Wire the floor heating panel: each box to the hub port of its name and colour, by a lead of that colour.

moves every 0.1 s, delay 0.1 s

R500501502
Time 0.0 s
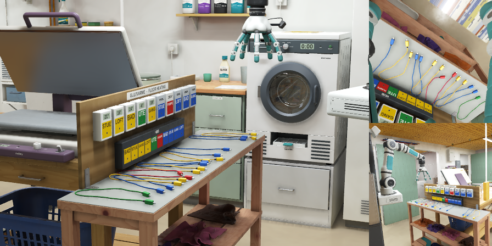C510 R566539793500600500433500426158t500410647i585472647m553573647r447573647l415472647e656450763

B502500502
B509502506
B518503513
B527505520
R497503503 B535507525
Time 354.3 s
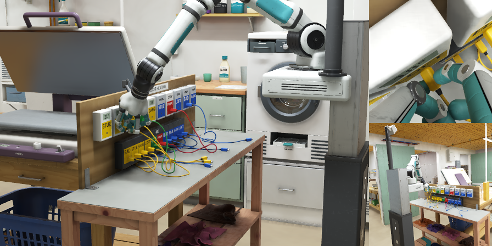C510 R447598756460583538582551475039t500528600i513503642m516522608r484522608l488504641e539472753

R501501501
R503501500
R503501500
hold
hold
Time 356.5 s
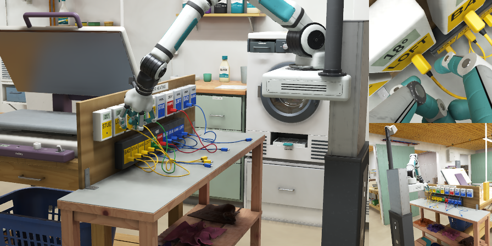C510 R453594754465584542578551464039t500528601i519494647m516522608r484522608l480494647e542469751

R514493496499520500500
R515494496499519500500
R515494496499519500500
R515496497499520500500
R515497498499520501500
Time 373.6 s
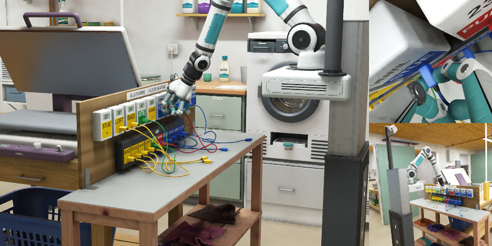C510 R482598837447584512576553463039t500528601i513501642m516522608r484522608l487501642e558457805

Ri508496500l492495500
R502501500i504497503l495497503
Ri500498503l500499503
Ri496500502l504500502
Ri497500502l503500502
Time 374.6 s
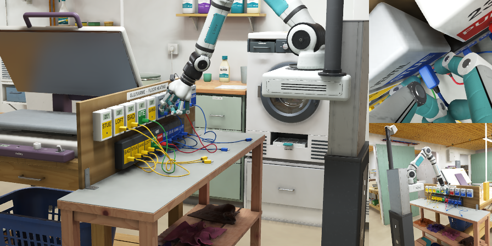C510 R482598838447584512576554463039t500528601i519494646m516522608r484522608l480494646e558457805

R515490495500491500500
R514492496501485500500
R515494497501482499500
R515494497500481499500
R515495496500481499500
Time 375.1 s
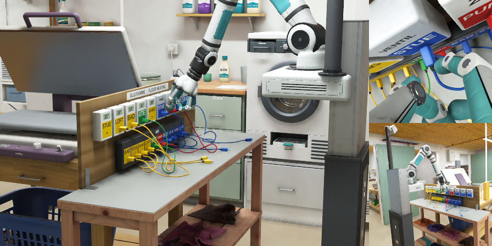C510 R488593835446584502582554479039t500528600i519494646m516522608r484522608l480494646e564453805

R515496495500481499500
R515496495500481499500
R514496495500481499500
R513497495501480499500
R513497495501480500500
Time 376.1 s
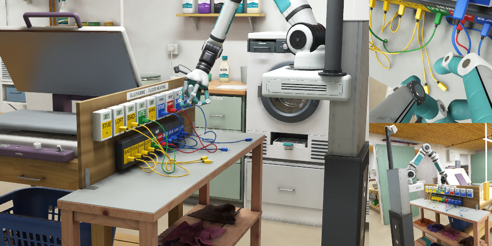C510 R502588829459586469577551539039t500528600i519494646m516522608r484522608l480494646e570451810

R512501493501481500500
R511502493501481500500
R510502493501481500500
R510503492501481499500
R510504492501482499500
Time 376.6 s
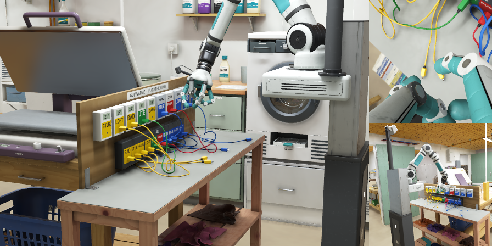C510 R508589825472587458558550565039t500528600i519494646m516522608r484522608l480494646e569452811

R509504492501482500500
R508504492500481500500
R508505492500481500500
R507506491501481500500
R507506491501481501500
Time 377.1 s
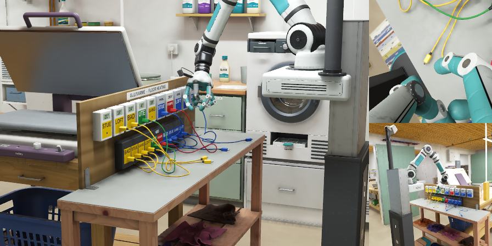C510 R513591821488587453533549581039t500528600i519494646m516522608r484522608l480494646e566454811

R506506491501481501500
R506507491501481500500
R505508491501481500500
R505509491500481501500
R505510491500481501500
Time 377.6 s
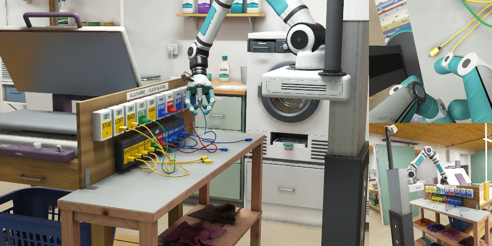C510 R516594816504588453502547588039t500528600i519494646m516522608r484522608l480494646e561457810

R504510491501481501500
R503510490501481501500
R503511490501482501500
R503512491500481500500
R503512492500481500500
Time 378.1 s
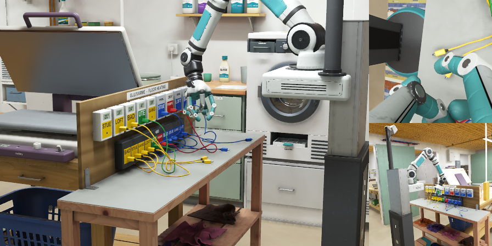C510 R518599811519589458471546584039t500528601i519494646m516522608r484522608l480494646e555460807

R502513491501481501500
R502514491501481501500
R501514492500481501500
R501515492500482501500
R501516492500482501500
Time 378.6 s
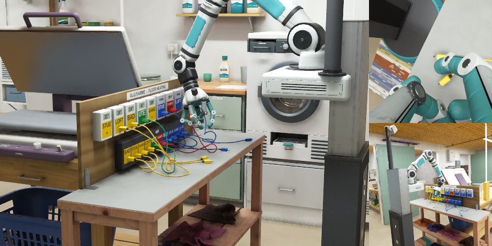C510 R519606807532589467443545568039t500528600i519494646m516522608r484522608l480494646e548465803

R501517493500481501500
R501517493500481502500
R501517493500481502500
R501518494500481501500
R500519495500481501500
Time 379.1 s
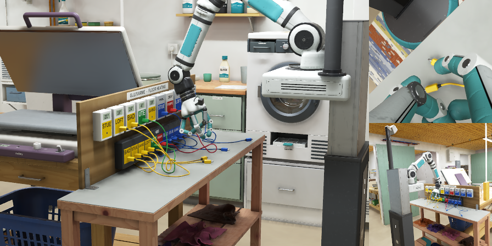C510 R519615803539590480422544544039t500528601i519494646m516522608r484522608l480494646e542470798

R500520495500481501500
R501521496500482501500
R501521497500482501500
R501520497499483501500
R501518498499486501500
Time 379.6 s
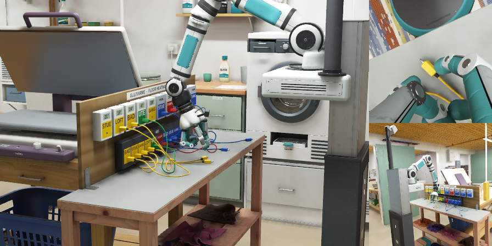C510 R519625801542590494411543515039t500528600i519494646m516522608r484522608l480494646e535478793

R501511499500492501500
hold
hold
R501500501500500500500
R501501502500499500500
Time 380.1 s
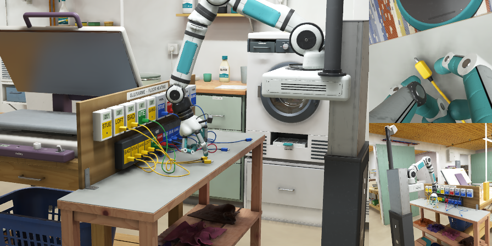C510 R519630800542591499409542502039t500528600i519494646m516522608r484522608l480494646e533481791

R502505506500497500500
R502510510500495500500
R502515510500494500500
R501517506499495500500
R501515503
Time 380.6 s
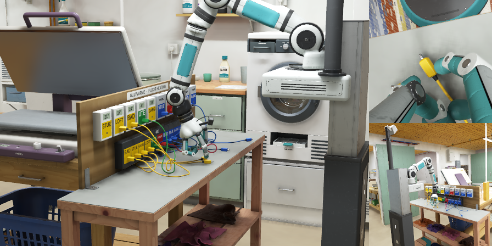C510 R519634803542591502410543497039t500528600i519494646m516522608r484522608l480494646e531484793

R501512501
R502507500
R502503500
hold
hold
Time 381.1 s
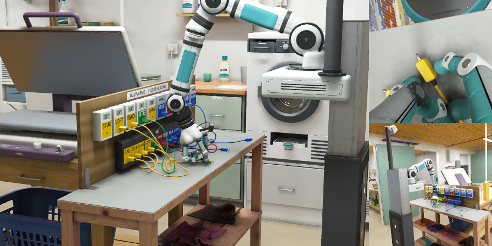C510 R519639804542591502410543494039t500528600i519494646m516522608r484522608l480494646e530488793

hold
Ri492502500l508503500
Ri484504492l515505492
Ri484505490l516505490
Ri484505490l516505490
Ri484503489l516503489
Ri483501489l517500489
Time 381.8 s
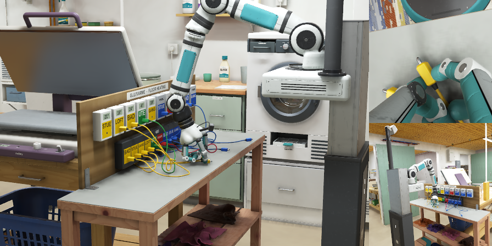C510 R519639804542591502410542494039t500528601i512499643m516522608r484522608l487498643e530488794

hold
hold
hold
R508496496
R516491491
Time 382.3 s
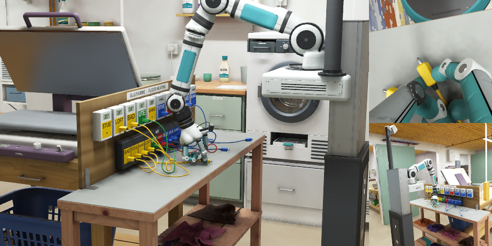C510 R519639804542591502410542494039t500528600i512499643m516522608r484522608l488498643e530488794

R524492484
R529495477
R531498467
R528499459500499500500
R520500452500498500500
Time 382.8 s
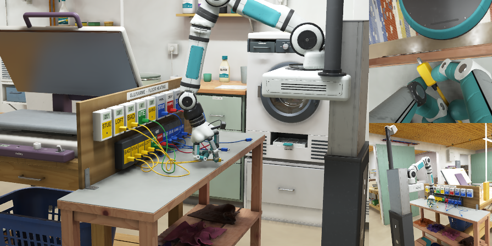C510 R531635793542591502410542494039t500528600i512499643m516522608r484522608l488498643e532481787

R510500447500498500500
R500501446500497500500
R493501446499496500500
R487501447499495499500
R483500447499494499500
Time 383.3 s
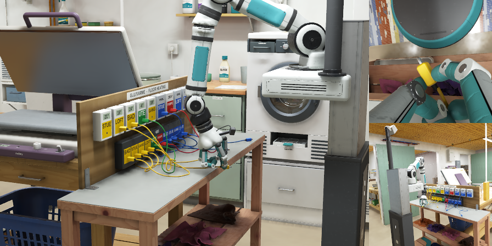C510 R535635766542591506410542490039t500528600i512499643m516522608r484522608l488498643e532480765

R480499448499492500500
R478499449499490500500
R476498451499487499500
R474496453499485499500
R473492456500483499500
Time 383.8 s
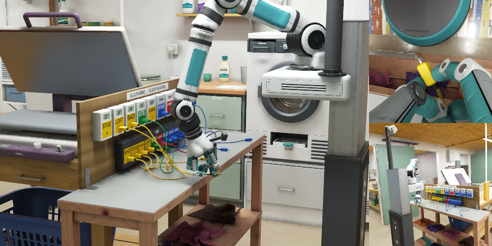C510 R523634738542590513414544474039t500528600i512499643m516522608r484522608l488498643e534485745

R473487460500482500500
R475483467500481500500
R477480473500481499500
R478479479500481499500
R479480483500480500500
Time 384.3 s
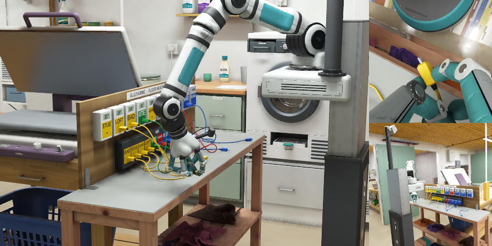C510 R509627718537589526428545448039t500528600i512499643m516522608r484522608l488497643e538489732

R480481487501480500500
R481481490501481499500
R482481494501481499500
R483481498501481500500
R484481500501480500500
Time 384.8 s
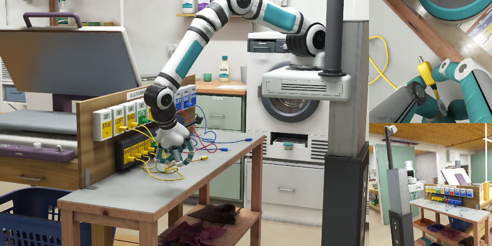C510 R497616712526588539452547426039t500528600i512499643m516522608r484522608l488497643e541489728

R485480502501480500500
R485482504501481500500
R485484506501481500500
R485486507501480500500
R486487507501480500500
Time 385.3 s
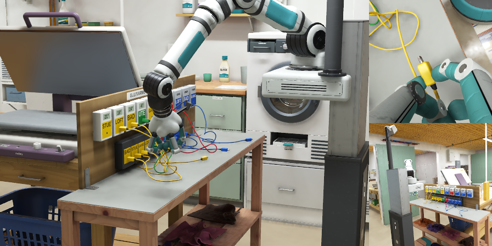C510 R488606713511588547481548414039t500528601i512499643m516522608r484522608l488497643e544484728

R486489508501481501500
R485491509501481501500
R485492509501480501500
R485493509501480500500
R485494509501481501500
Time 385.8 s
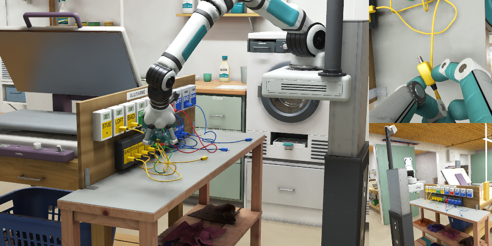C510 R479600718493587549513550414039t500528600i512499643m516522608r484522608l488497643e546478730

R485495509501481501500
R484495510501481501500
R483495511501481501500
R482497511501480501500
R481498511501480501500
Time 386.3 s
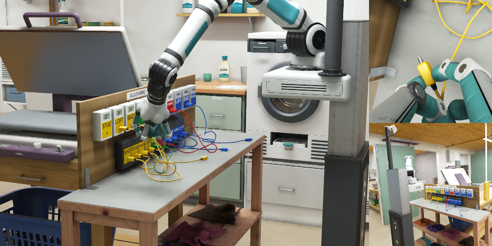C510 R469598722475586545542551425039t500528601i512499643m516522608r484522608l488497643e547474734

R480498512501481501500
R480498512501481501500
R479499513500480501500
R478499513500480502500
R477499513500482502500
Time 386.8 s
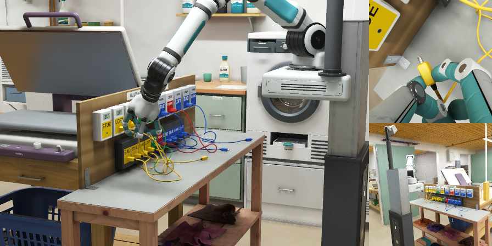C510 R457597728460585534565553446039t500528600i512499643m516522608r484522608l488497643e545471740

R479500512501483501500
R482500510500485501500
R487500508500489501500
R494499505500494501500
R499500502
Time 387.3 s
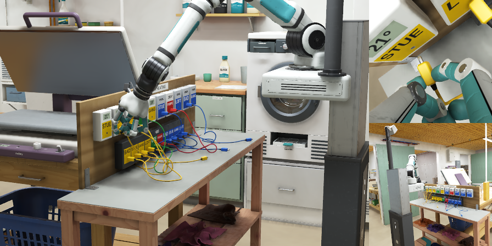C510 R446596733450584522577554467039t500528600i512499643m516522608r484522608l488497643e543470747

hold
hold
R499503502499496499500
R497505503499492499500
R496504504499494499500
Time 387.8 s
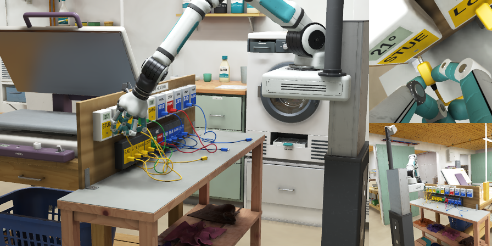C510 R445597734449584519579554470039t500528600i512499643m516522608r484522608l488497643e542471748

R496502503
R496500502500499500500
R496499503
R495498504
R494498504
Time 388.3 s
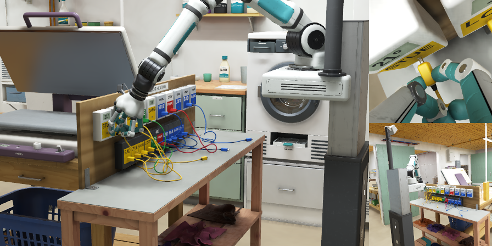C510 R442598735449585516581553474039t500528600i512500643m516522608r484522608l488498643e541472749

R493498504
R493499504
R495499504
hold
hold
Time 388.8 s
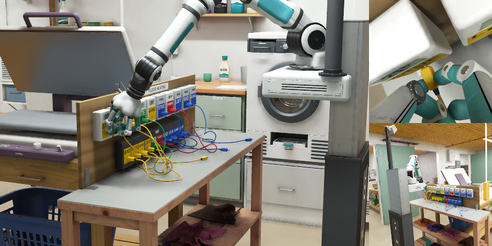C510 R440597736450585516581553475039t500528600i512503641m516522608r484522608l487502642e540473750

R498500502
hold
R501501501
R503502500
hold
R501501501
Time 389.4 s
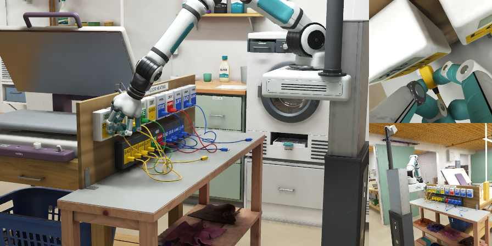C510 R440597736449585516581553474039t500528600i511502642m516522608r484522608l487501642e540472750

R501501501
hold
Ri502498499l499498498
Ri507496500l493497500
Ri507495500l493496500
